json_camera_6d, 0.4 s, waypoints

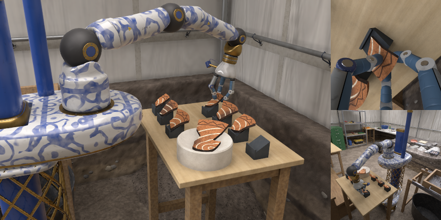R 220 -55 1344, -24 92 31, 91 10 40, 20, tips 0 -14 145, 17 9 147, -17 10 147. Base. Camera 529, -1 -93 -37
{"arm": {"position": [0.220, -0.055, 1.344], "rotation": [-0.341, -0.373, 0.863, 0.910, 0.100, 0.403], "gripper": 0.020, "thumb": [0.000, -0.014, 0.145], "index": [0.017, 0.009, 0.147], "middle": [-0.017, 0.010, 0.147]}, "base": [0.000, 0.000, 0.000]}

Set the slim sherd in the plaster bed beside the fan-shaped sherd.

{"arm": {"position": [0.221, -0.080, 1.332], "rotation": [-0.342, -0.373, 0.863, 0.910, 0.098, 0.403], "gripper": 0.002, "thumb": [0.000, -0.006, 0.142], "index": [0.016, 0.010, 0.145], "middle": [-0.017, 0.007, 0.145]}, "base": [0.000, 0.000, 0.000]}
